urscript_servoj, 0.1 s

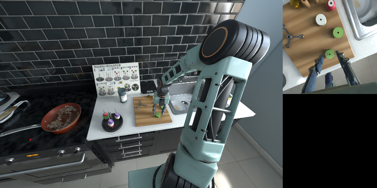R joints 36 31 31 117 -25 38 21, 449 -75 61, 0 0 -100, -17 -99 0, 52. Torso joints 442. Base. Camera 3 123 670, 74 -11 -67, -14 -99 0
servoj([0.6319, 0.5335, 0.5445, 2.0505, -0.4393, 0.6685, 0.3733])
rq_move(159)
set_torso([0.442])
set_base([0.000, 0.000, 0.0000])

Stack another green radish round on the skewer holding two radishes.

servoj([0.6036, 0.5678, 0.5131, 2.0584, -0.4680, 0.6247, 0.4003])
